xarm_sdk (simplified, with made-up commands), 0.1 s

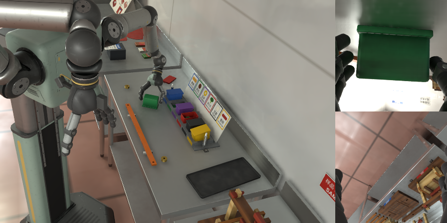R 455 -309 549, 0 0 -100, 0 100 0, 126, tips 0 -75 145, 23 74 147, 0 74 147, -23 74 147. L 123 589 41, 23 -67 -71, 95 32 0, 98, tips 0 59 145, 23 -58 146, 0 -57 147, -23 -58 147. Base. Camera 901 -799 1101, -35 73 -58, 86 50 11
right.set_servo_cartesian([454.8, -309.2, 549.2, 179.9, 0.1, 180.0])
right.set_gripper_position(850)
right.move_thumb(0.0, -75.3, 145.1)
right.move_index(23.0, 73.7, 146.7)
right.move_middle(0.0, 73.7, 146.7)
right.move_ring(-23.0, 73.7, 146.7)
left.set_servo_cartesian([123.4, 588.9, 40.7, 179.8, 45.0, 108.6])
left.set_gripper_position(663)
left.move_thumb(0.0, 58.9, 145.3)
left.move_index(23.0, -58.1, 146.3)
left.move_middle(0.0, -57.2, 147.2)
left.move_ring(-23.0, -58.2, 147.1)
base.move(0.0, 0.0, 0.0)

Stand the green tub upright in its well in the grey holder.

right.set_servo_cartesian([455.2, -308.9, 549.0, 179.9, 0.1, 180.0])
right.move_index(23.0, 73.6, 146.8)
right.move_middle(0.0, 73.6, 146.8)
right.move_ring(-23.0, 73.6, 146.8)
left.set_servo_cartesian([123.5, 589.1, 40.7, 179.9, 45.0, 108.8])
left.set_gripper_position(658)
left.move_thumb(0.0, 56.9, 144.3)
left.move_index(23.0, -55.1, 146.3)
left.move_middle(0.0, -56.7, 147.1)
left.move_ring(-23.0, -58.5, 147.1)
